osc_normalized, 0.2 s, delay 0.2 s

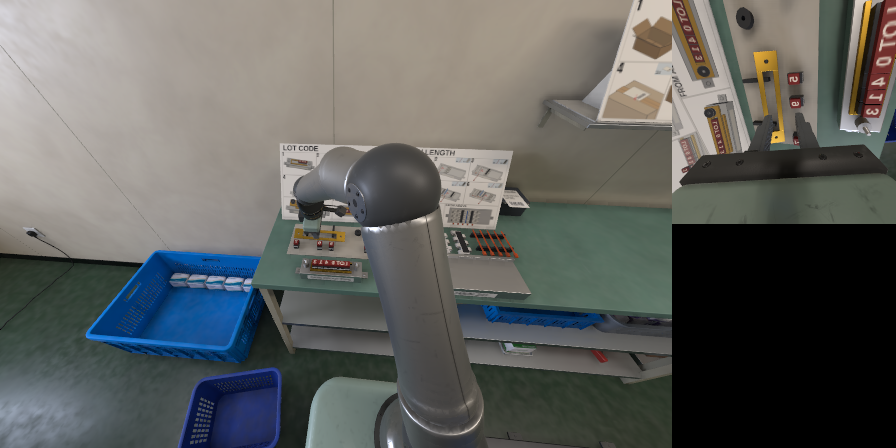R 541 273 91, 28 0 -96, -96 0 -28, 32. Camera 14 158 652, 71 7 -70, 9 -100 0

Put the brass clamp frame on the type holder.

[0.067, -0.001, -0.099, -0.005, -0.050, -0.001, 0.42]
